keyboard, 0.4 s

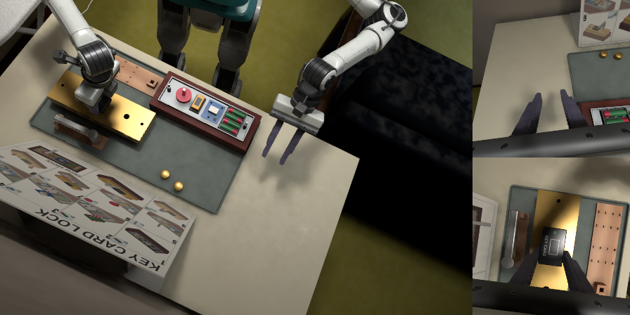R -230 971 455, -16 98 7, 42 0 91, 50. L 258 918 304, -21 83 -52, -93 0 37, 41. Base. Camera 1044, 15 94 30, 99 -16 0

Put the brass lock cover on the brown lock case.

R> d21 r76 s1 q10 x12
